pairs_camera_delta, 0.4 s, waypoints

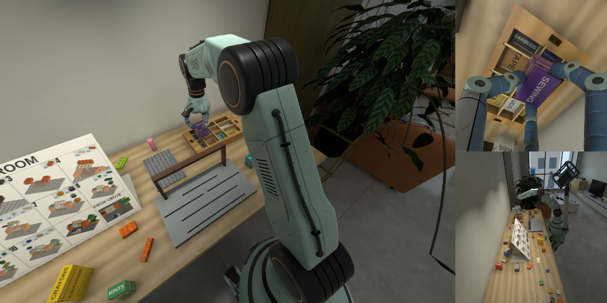R -117 -116 715, -1 67 75, -60 -60 53, 45, tips 0 -17 146, 32 18 146, -33 19 146. Base. Head -36 49. Camera 1529, 0 -66 -75

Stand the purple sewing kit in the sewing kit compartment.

position x=+11 y=-14 z=+36 rotation rx=+0.2 ry=+1.7 rz=+2.0 grip=-15 thumb thumb_x=+0 thumb_y=+2 thumb_z=-1 index index_x=-14 index_y=-2 index_z=-3 middle middle_x=+14 middle_y=-3 middle_z=-2 | head pan=+0.1 tilt=+0.0
